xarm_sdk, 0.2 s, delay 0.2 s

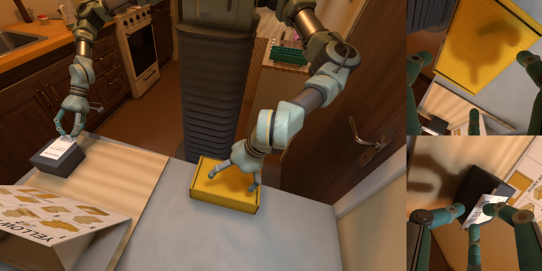R 568 -441 98, 71 3 -70, 70 3 72, 31, tips 0 -24 146, 20 11 146, -20 11 146. L 568 206 147, -12 -25 -96, 41 87 -28, 130, tips 0 73 147, 63 -36 147, -63 -37 146. Base. Camera 919 205 649, -67 -19 -72, -31 95 3
right.set_servo_cartesian([568.2, -440.6, 98.3, 134.3, -0.1, 92.6])
right.set_gripper_position(184)
right.move_thumb(0.0, -24.3, 146.2)
right.move_index(19.8, 11.4, 145.7)
right.move_middle(-20.0, 11.5, 145.8)
left.set_servo_cartesian([567.7, 205.5, 146.6, -163.9, -0.1, 155.0])
left.set_gripper_position(778)
left.move_thumb(0.0, 73.4, 146.8)
left.move_index(63.0, -36.5, 146.6)
left.move_middle(-63.2, -36.6, 146.4)
base.move(0.0, 0.0, 0.0)

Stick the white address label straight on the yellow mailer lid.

right.set_servo_cartesian([579.7, -440.2, 97.1, 134.3, 0.0, 92.6])
right.set_gripper_position(181)
right.move_thumb(0.0, -21.9, 146.8)
right.move_index(18.5, 10.8, 146.5)
right.move_middle(-18.5, 10.8, 146.7)
left.set_servo_cartesian([567.5, 205.7, 146.6, -163.9, -0.1, 155.0])
left.set_gripper_position(779)
left.move_thumb(0.0, 73.3, 146.8)
left.move_index(62.8, -36.1, 146.3)
left.move_middle(-62.5, -36.4, 147.2)
base.move(0.1, -0.1, 0.0)
